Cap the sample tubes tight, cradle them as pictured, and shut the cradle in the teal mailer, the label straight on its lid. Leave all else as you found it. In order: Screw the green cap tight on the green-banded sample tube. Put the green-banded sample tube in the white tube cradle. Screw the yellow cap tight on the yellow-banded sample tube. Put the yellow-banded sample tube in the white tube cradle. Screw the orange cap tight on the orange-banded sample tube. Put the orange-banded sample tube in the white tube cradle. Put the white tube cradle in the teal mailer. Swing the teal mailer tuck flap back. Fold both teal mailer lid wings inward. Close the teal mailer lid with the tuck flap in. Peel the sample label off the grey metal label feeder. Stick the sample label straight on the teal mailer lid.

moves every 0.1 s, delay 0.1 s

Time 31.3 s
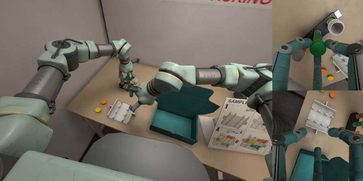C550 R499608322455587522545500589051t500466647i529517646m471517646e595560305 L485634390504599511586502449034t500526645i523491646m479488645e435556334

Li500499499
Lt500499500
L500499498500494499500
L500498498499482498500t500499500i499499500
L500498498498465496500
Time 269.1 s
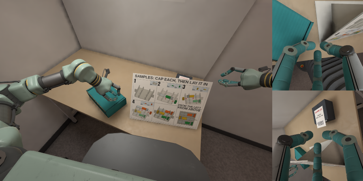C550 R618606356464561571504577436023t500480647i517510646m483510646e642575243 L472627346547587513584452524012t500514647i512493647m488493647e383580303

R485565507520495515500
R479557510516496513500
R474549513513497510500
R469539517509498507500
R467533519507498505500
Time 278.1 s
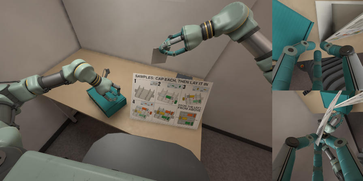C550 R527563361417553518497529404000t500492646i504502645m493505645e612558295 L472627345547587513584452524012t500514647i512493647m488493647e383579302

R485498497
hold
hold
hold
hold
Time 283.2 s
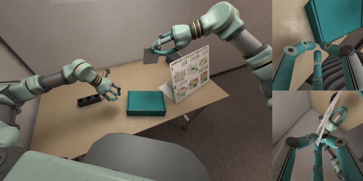C550 R520563360416552515500528404000t500492646i504502645m493505645e609559298 L473627345547587513584451524012t500514647i512493647m488493647e385580303

hold
hold
hold
hold
R499503498 L502499500
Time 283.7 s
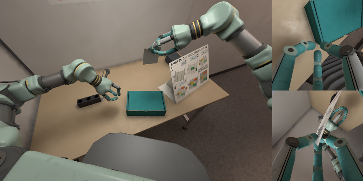C550 R519563360416552515500528404000t500492646i504502645m493505645e607559298 L472627345547587513584452524012t500514647i512493647m488493647e383579302

R500510499499501500500 L505500503
R501523499498501501500 L512501508
R501534499497502501500 L516502512
R501544499496502502500 L521503515
R500549499496503502500 L523503517
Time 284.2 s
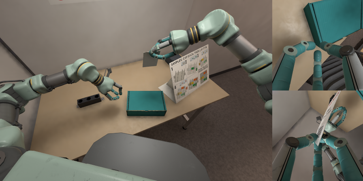C550 R519570360416552515498526403000t500492646i504502645m493505645e608563298 L475628348547587513584451524012t500514647i512493647m488493647e386581305

R499552499495503502500 L524504517
R499553499495503501500 L524504517501501500500
R499553499495503501500 L524504518
R499554499496503501500 L523504518
R499554499496503502500 L522504517
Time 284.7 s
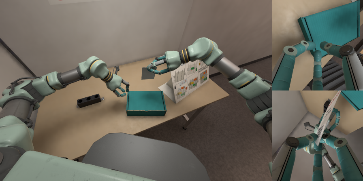C550 R518592361416551515494519402000t500492646i504502645m493505645e608576295 L484630355547587513584451523012t500514647i512493647m488493647e396584312

R499553499496503502500 L520503515500500500500
R499549499495502501500 L516502511
R499544499496502501500 L511501507
R499534499497502501500 L506500503
R499523498
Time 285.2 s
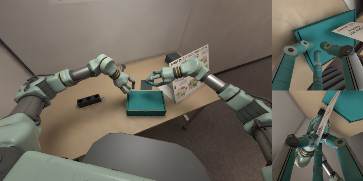C550 R518616361415550515490511401000t500492646i504502645m493505645e604590291 L492632362547587512585452523012t500514647i512493647m488493647e405585318

R500511498499501500500
hold
hold
R500499499
hold
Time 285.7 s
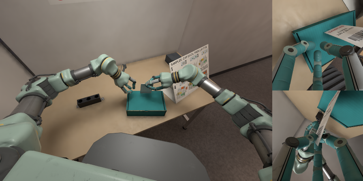C550 R518621361415550515489510401000t500492646i504502645m493505645e604592291 L493632362547587512584451523012t500514647i512493647m488493647e405585318

hold
R500501499502500500500
R499503499504501499500
R499507496505501499500
R499508493505501499500
R499510487
R500510483
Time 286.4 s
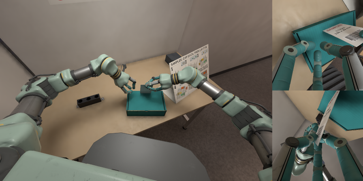C550 R517623360416550518488515402000t500492646i504502645m493505645e604594289 L493632362547587512584451523012t500514647i512493647m488493647e405585318

R500511480
R500511480
R500514480499500500500
R500515482
R500517484498500500500 L501499499
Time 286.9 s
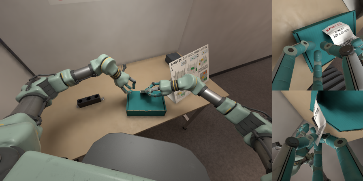C550 R517629353416550519488516402000t500492646i504503645m494505645e608597284 L493632362547587512584451523012t500514647i512493647m488493647e405585318

R500517486498500500500 L504500499
R500518488498500500500 L509501499
R500519490498500500500 L514502498
R500517493498500500500 L520504498
R500513495 L524505498
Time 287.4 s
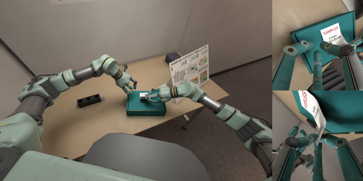C550 R517638348416551517488513402000t500492646i504503645m494505645e608602280 L496633362547587512584451523012t500514647i512493647m488493647e408586319

R500507497 L526506498
L527506498
L525505498
L523505498
L517503498
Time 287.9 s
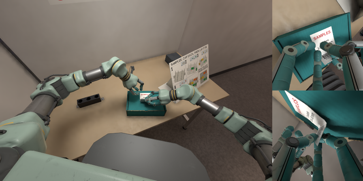C550 R517641347416551517488512401000t500492646i504503645m493505645e608603279 L507636362547587512585452523012t500514647i512493647m488493647e417589322

L512502498
hold
hold
hold
hold
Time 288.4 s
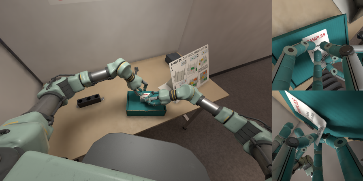C550 R517640347416551517488512401000t500492646i504503645m493505645e608603279 L511637362547587512584452523012t500514647i512493647m488493647e420589323

hold
hold
R499498499
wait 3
L501504499
L503510500
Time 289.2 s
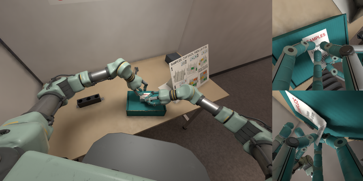C550 R517640347416551517488512401000t500492646i504503645m493505645e607603280 L511637362547587512584451523012t500514647i512493647m488493647e420589323

L504517499
L504519500
L503518499
L502515499
L501511498
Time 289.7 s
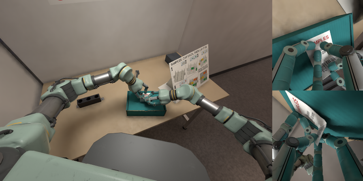C550 R517640347416551517488512401000t500492646i504503645m493505645e607603280 L512645362547587512585452523012t500514647i512493647m488493647e422594322

L501507499
hold
hold
Li501497502m499497502
Li502496502m498496502
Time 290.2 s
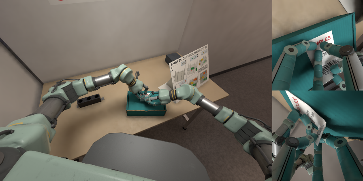C550 R517640347416551517488512402000t500492646i504503645m494505645e608603280 L513646363547587513584451522009t500514647i511495645m489496645e423594322

Lm498495502
Rt500508496i492495495m508494495 Li503495503
Rt500503498i497498498m503498498 Lm497494503
Rt500499500i501500500m499500500 Li504494503m497494503
Rt500498500i502501500m498501500 Lm497493503
Rt500497500i503502500m497501500
Rt500496500i504503500m497502500 Li505494503m497493503
R500499500t500492500i511507501m492504501 Lm496493503
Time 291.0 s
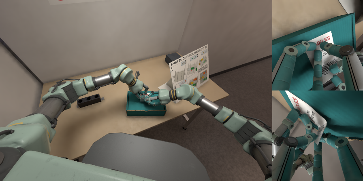C550 R517640347416551517488512401003t500489646i506503645m491506645e607603280 L513645363547587513584451522009t500514647i510494645m489495646e423594322

Rt500493500i513508501m490504501 Li506494504
Ri512507501m493503501 Li506494504m496493503
Rt500498500i510504501m498501500 Li507493504m496492503
Ri508501501 Lm495492503
R502497499i507499502 L499505498
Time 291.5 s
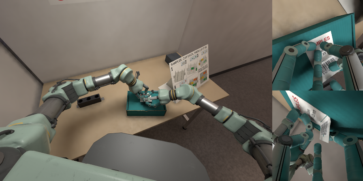C550 R517640347416551517488512401025t500481646i517513645m482511646e607603280 L513645363547587513584451522010t500514647i510494646m489494646e423594322

R502493498i506498502 Li508493504
R502486497i504497501
R504480495i502496500 Lm494492504
R512475492i498496499 Li509493505
R522472489i493497498 Li509492505
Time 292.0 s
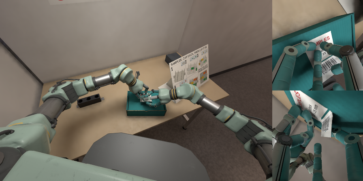C550 R517637346416551517488512401031t500480647i528511649m482510646e609602280 L513645363548587513584451522010t500514647i510494646m488494646e423594322

R535470486i486498497 Li509492505m496490503
R545470484i481498495 L497506499
R552470483i480496495 L497503497i508491504m496487504
R554471483i482495494 L499498494i502497501m495486505
R554473483i490498496 L501492487i495504497m495486504
